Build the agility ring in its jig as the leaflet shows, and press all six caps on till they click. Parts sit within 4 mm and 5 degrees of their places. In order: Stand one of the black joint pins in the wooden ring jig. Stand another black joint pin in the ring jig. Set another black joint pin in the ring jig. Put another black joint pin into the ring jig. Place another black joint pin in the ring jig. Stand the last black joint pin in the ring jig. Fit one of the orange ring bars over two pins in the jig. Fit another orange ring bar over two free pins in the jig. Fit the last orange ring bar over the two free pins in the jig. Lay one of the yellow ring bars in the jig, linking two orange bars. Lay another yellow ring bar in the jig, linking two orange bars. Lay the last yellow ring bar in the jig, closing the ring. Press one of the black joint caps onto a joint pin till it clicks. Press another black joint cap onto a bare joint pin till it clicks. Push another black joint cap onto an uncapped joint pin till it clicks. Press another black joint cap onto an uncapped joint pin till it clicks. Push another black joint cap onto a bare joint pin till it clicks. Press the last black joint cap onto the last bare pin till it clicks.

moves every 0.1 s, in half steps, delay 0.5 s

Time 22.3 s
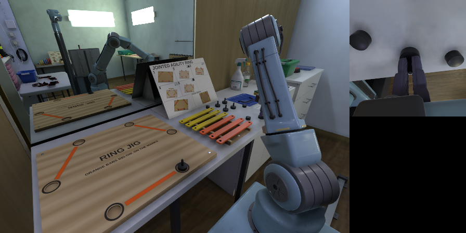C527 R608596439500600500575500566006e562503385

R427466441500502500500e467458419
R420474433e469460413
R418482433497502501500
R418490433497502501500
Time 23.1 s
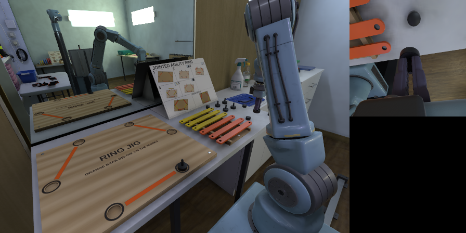C527 R589580423500600501575499566006e554488357

R416496432500504500500
R417496430
R416496432498502499500
R418496433
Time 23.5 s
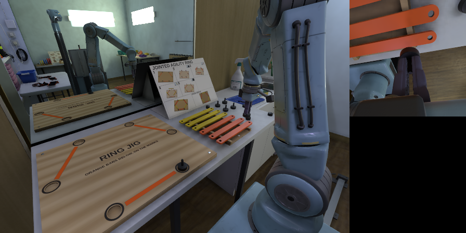C527 R570578408500600500577500564006e558482338

R418498433499504502500
R418498433499504502500
R418500433
R418500433498502499500
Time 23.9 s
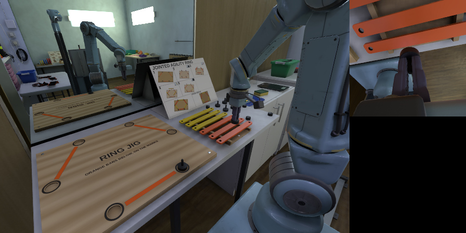C527 R554578395500600501578499563006e569480329

R416500432500504500500
R415502434
R415502434497502501500
R413504433497504501500
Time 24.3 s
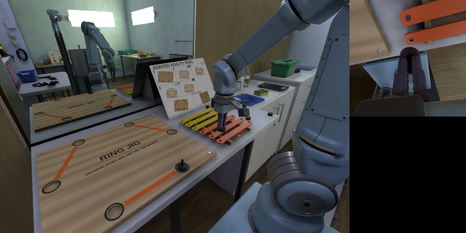C527 R534577378500600500579500561006e575480324

R413504433
R413504433500502500500
R415504434500504500500
R414506431
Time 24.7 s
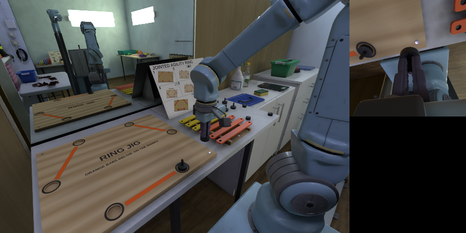C527 R515577363500600501580499560006e570480324

R413506433e433510485
R413506433497502501500e429512479
R414508431499504502500
R415512434500504500500
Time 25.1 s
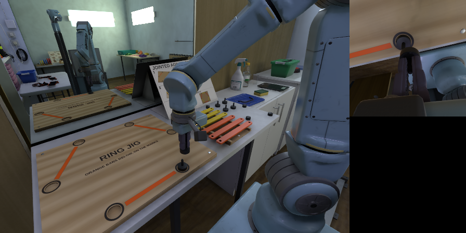C527 R497578348500600501581500558006e558480323

R417514434500502500500
R425516440
R433516448499502502500
R449514461
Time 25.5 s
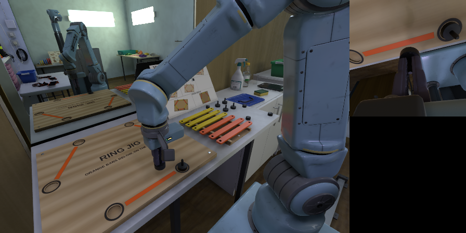C527 R479579333500600500582500557006e544483319

R467510475
R483504489
R494502498
hold
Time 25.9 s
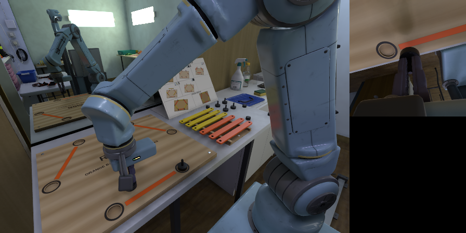C527 R462583319500600500583500555006e529488314

hold
R502512496
R502522494
R503524493
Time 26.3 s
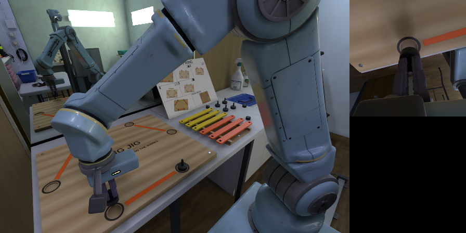C527 R455584315500600500584500555006e525490312

R502520494
R502520496
R500520500
R502518501
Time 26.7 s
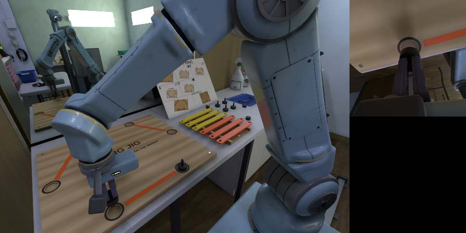C527 R456586314500600500584500555006e524490312

R500516500
R500510500
hold
hold
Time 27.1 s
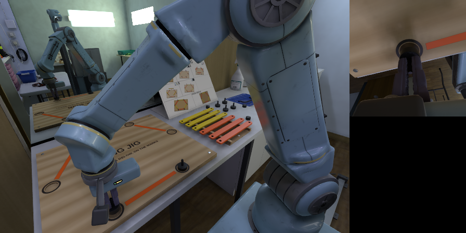C527 R456591313500600500584500555006e522491311

R500502500501502498513
hold
R500502500500500500500
hold
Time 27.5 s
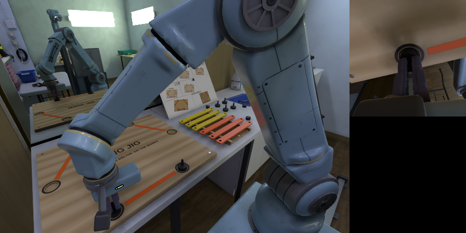C527 R456593313499600500584500555006e521492311

R500496500
R496488498
R494474498
R496456498
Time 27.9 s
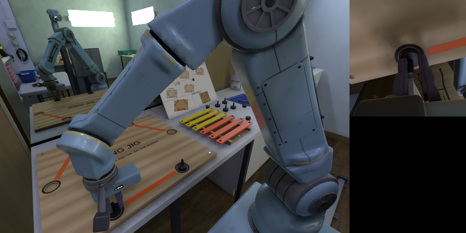C527 R456594313500600500584500554019e521492311

R512454514
R533466540
R552476568
R562482578
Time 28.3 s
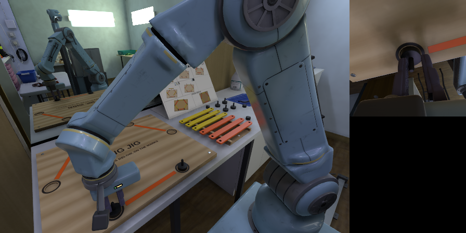C527 R456592313500600500584500554019e521492311

R566484584
R568488585
R568494585500498500500
R568496585
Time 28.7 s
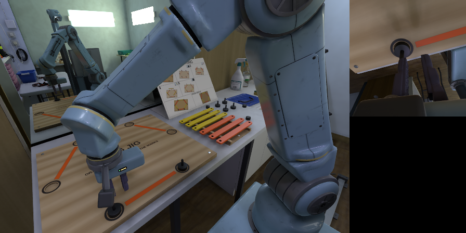C527 R462583321500600500584500554019e531487315

R569496588
R568494585
R566496585
R567496587
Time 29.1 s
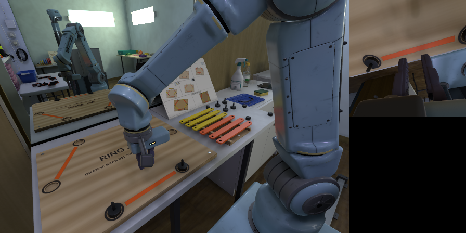C527 R476580340499600500584500555019e543483322

R567496587
R568496585
R569498588
R567498587500498500500
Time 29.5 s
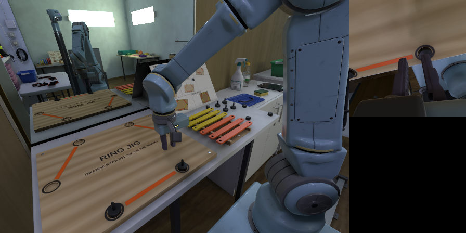C527 R491579359499600500583500555019e551481326

R566498585
R568498585
R567500587
R567502589e474512537
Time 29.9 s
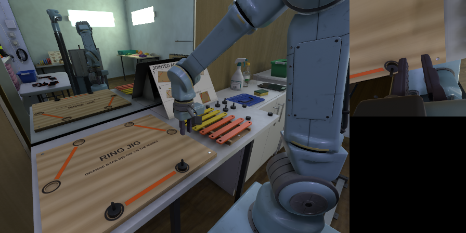C527 R505578375500600500583500555019e554481328

R568502590
R566502585
R569502588
R569504588
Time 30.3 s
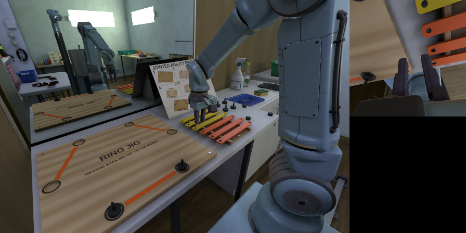C527 R520578394500600500583500556019e554481333

R567504587
R567504587
R567504587
R567504587
